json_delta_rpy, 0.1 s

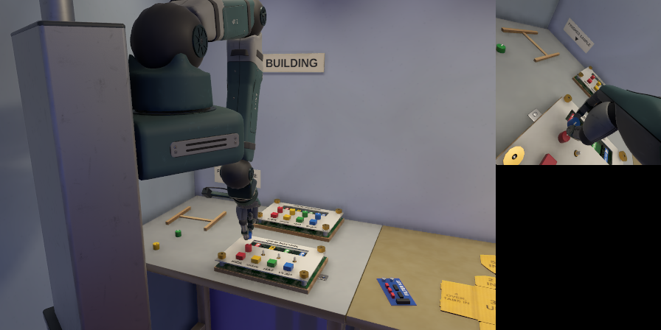R 371 231 81, 0 1 -100, 83 55 0, 4, tips 16 33 124, 16 61 125, 7 44 63. Base. Camera -223 -601 550, 56 79 -26, 81 -59 -1

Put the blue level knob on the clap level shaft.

{"arm": {"position": {"x": 8.5, "y": -21.0, "z": 0.0}, "rotation": {"roll": -0.2, "pitch": 0.0, "yaw": -3.3}, "grip": 0.00}}
